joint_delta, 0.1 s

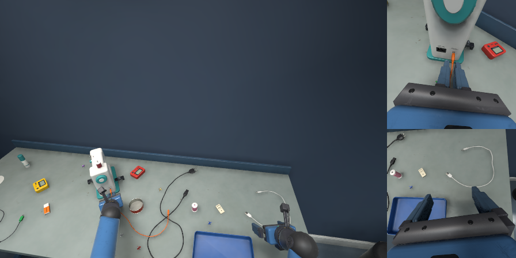R joints 16 -11 120 15 -72 158, 488 -277 149, 62 7 -78, 11 -99 0, 94. L joints 17 19 55 -32 -18 -143, 673 437 45, 75 40 -52, 48 -88 0, 14. Torso joints 776. Base. Camera 117 2 896, 80 2 -60, 3 -100 0

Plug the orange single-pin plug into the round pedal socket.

L500501498498501502496 B500500500
